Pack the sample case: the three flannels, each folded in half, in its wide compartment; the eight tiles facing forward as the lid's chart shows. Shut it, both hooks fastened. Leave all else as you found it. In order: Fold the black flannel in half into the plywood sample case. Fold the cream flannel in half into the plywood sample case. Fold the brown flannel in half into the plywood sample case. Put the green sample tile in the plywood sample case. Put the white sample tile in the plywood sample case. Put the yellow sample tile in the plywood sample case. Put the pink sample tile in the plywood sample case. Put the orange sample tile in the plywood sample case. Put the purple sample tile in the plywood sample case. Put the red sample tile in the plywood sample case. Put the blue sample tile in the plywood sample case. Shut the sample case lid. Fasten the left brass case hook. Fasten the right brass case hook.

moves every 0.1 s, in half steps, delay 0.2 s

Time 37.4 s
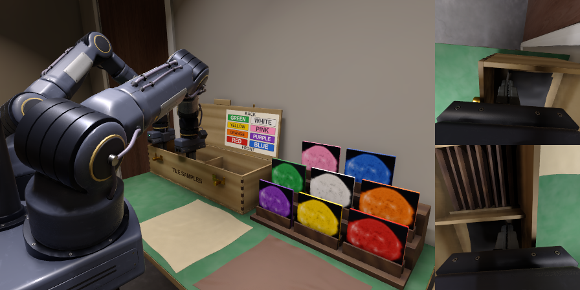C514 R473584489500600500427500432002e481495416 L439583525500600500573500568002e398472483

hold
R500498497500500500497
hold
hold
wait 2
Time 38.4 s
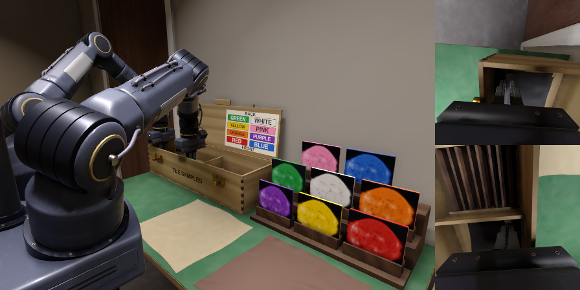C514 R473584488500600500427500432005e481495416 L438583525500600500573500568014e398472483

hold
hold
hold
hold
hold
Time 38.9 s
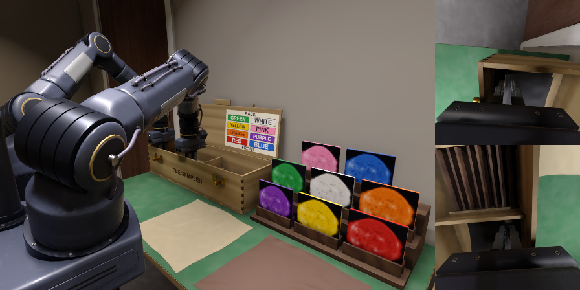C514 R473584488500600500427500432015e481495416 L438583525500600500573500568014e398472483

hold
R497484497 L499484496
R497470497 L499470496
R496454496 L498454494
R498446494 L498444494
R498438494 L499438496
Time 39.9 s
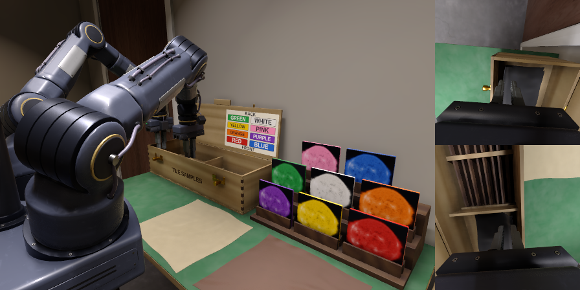C514 R472570488500600500427500432015e480487413 L438569525500600500573500568014e394464479

R489468488 L491466490
R496484493
L498494494
hold
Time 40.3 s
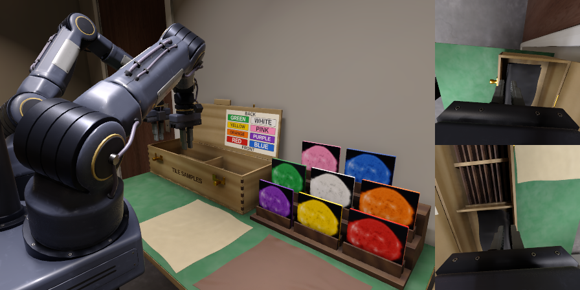C514 R470560486500600500427500432015e480481411 L436560523500600500573500568014e390459475

hold
R499498474500500500504 L499498474500500500505
R497500449500500500513 L499498450500500500513
R500500422e536454450 L499500423
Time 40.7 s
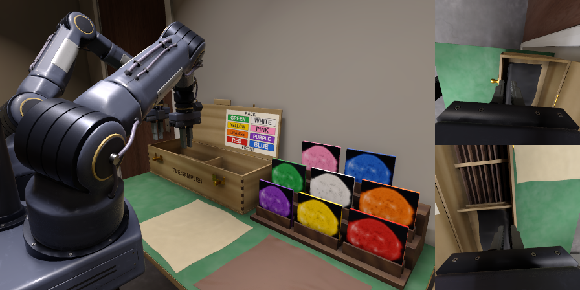C514 R470560486500600500427500432015e479481411 L436560523500600500573500568014e390459474

R500504406501500499513e539450441 L500502406501500499515
R503506398e535448437 L500506398
R503508401500500500505 L504508403500500500505
R509510401 L510512403
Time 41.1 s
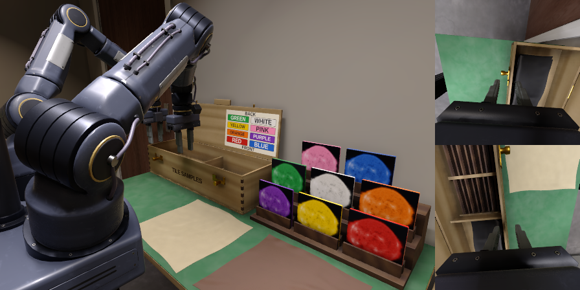C514 R470561473500600500427500432034e485472401 L436560509500600500573500568034e388454469

R514512404499500501503 L515512406
R523514405 L521514404
R525516408 L527514409500500500505
R533520404 L534520406
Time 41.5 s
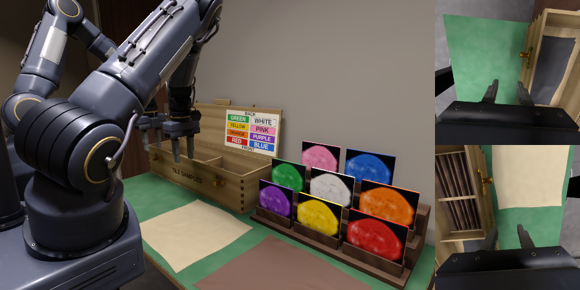C514 R471563453501600500427501432042e490462389 L437563490500600500573500568039e388449463

R537524403500500500504 L538524404
R541528402 L541528402
R543530401 L544530402500500500503
R544534402 L545534403
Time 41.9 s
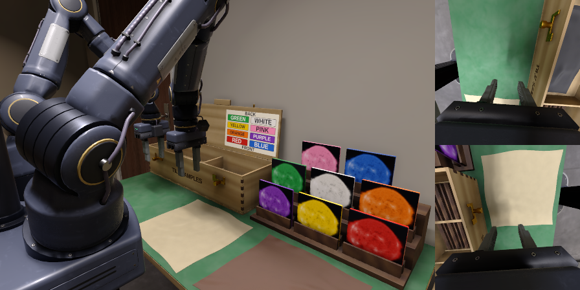C514 R478567434500600500427501432046e494457377 L444567471500600500573500568044e395448459

R542536409 L544536410
R537538419 L537538419
R533540428 L534540427
R525540441 L526540442
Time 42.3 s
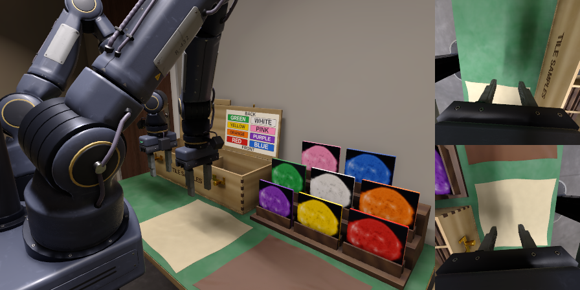C514 R487574415500600500427500432046e498455366 L453574452500600500573500568047e409450454

R520542453 L521542454
R515546460 L516546464
R512550468 L513550470
R509552474e521532530 L509552474
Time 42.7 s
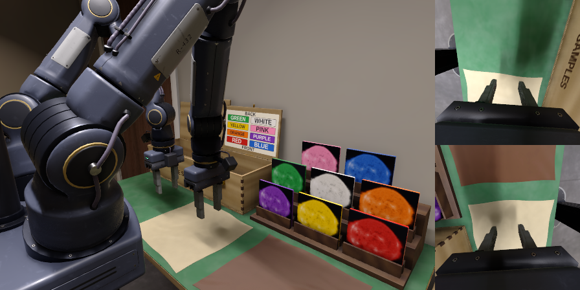C514 R492583402500600500427500432046e501457363 L459582439500600500573500568047e424454448

R507552481e518534535 L507554478
R504546486e512530538 L504546486
R502534493e504522534 L502534493
R500516497e500512518 L499516499
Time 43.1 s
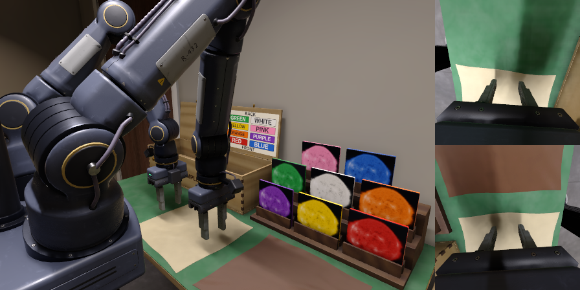C514 R495593396500600500427500432046e505462369 L461593434500600500573500568047e435461443

Re500504508
R497498500500500500500
hold
hold
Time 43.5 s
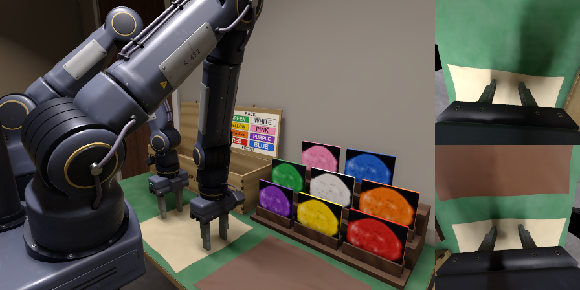C514 R495598396500600500427500432046e506465373 L462598433500600500573500568047e439465441

hold
hold
hold
R497500503
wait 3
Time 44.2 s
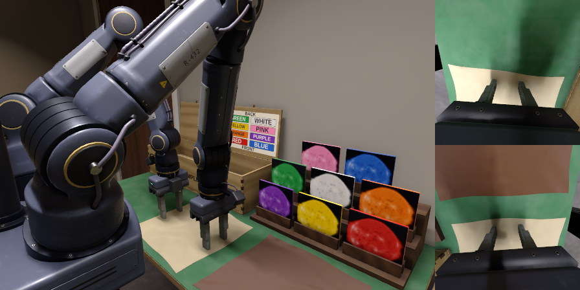C514 R495598396500600500427500432046e506465373 L462598433500600500573500568047e439465441

L497500500
R497500500
R497502500 L497502500
L497504500
R499502499
R499504499 L499502499
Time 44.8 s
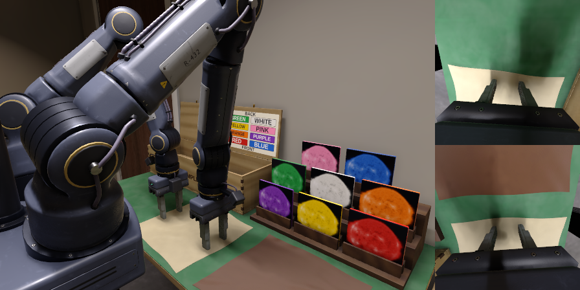C514 R495599396500600500427500432046e506466374 L462598433500600500573500568047e439465441

L499502499
R499504499 L500504500
R499504499500500500490 L500504500500500500490
R499502499500500500490
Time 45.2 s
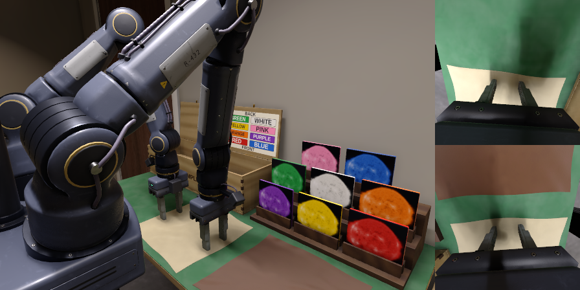C514 R495599396500600500427500432046e506466374 L462599433500600500573500568048e440465441

R499502499500500500490 L500502500
hold
hold
L497502500
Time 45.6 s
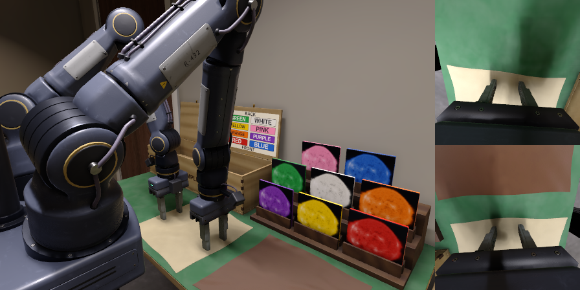C514 R495599396500600500427500432046e506466374 L462599433500600500573500568045e440466441

R499502499500500500490 L497502500500500500490
hold
hold
R499500499
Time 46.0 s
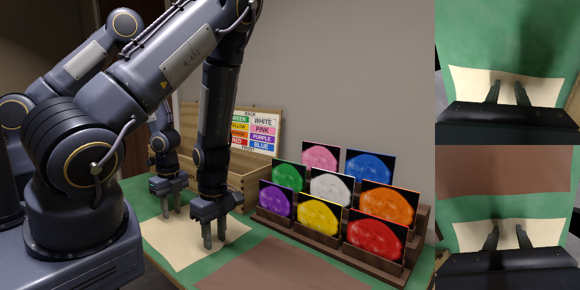C514 R495599396500600500427500432037e506466374 L462599433500600500573500568028e440466441

hold
R500502500
R497502500500500500490 L497502500500500500490
hold
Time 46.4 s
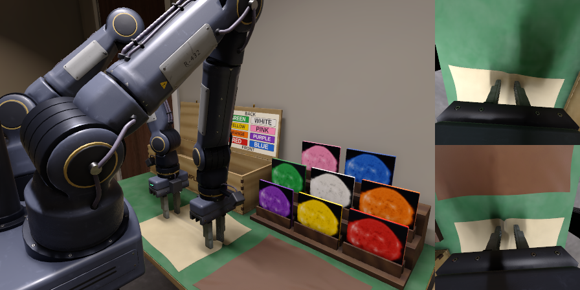C514 R495599396500600500427500432027e506466374 L462599433500600500573500568028e440466441

R499502499
hold
hold
L497502500500500500497
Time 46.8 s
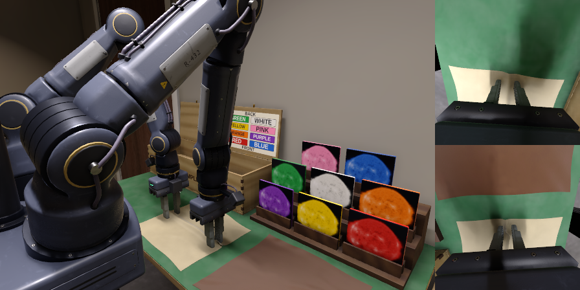C514 R495599396500600500427500432018e506466374 L462599433500600500573500568019e440466441

hold
hold
R499502499500500500491 L497502500500500500492
hold
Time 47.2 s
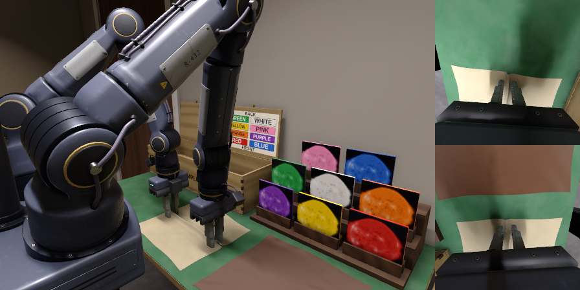C514 R495599396500600500427500432018e506466374 L462599433500600500573500568016e440466441

hold
hold
hold
hold
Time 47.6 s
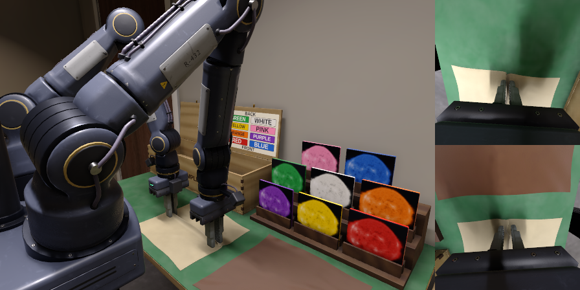C514 R495599396500600500427500432008e506466374 L462599433500600500573500568007e440466441

R499500499500500500495 L496502498500500500495
hold
R497502497
hold
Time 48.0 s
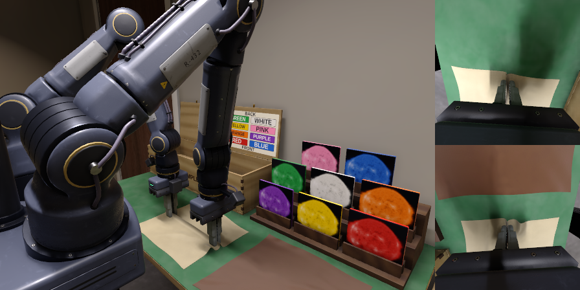C514 R495599396500600500427500432002e506466374 L462599433500600500573500568007e440466441

L497504500
hold
L497502500
hold
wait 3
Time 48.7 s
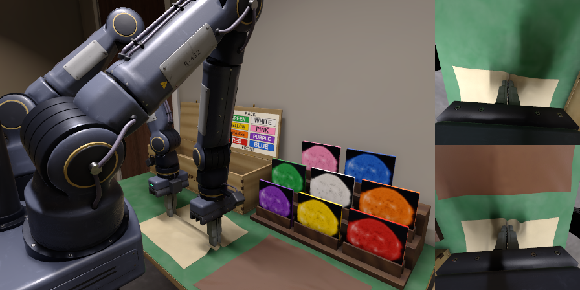C514 R495599396500600500427500432002e506466374 L462599433500600500573500568002e440466441

hold
R497488497 L497488500
R499470499 L497470500
R500450500 L497450500
R497436500 L496436498
R497434500 L497434500
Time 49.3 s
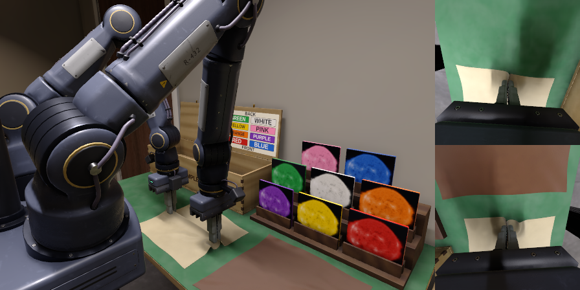C514 R495595396500600500427500432002e506464371 L462595433500600500573500568002e438464442

R499432501 L496432501
R500436503 L496436501
R500436503 L496436501
R497438505 L496438504
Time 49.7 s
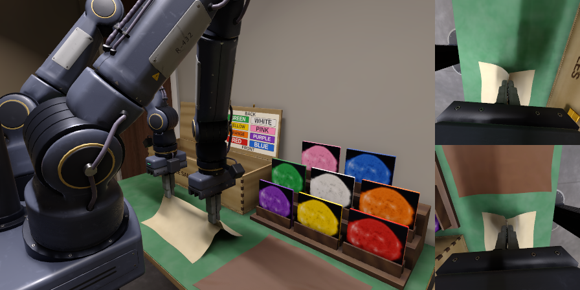C514 R495582396500600500427500432002e503456359 L461582433500600500573500568002e427455444

R494440508 L492438509
R485438522 L483436523
R474436537 L471436537
R461436553499500499500 L459438553
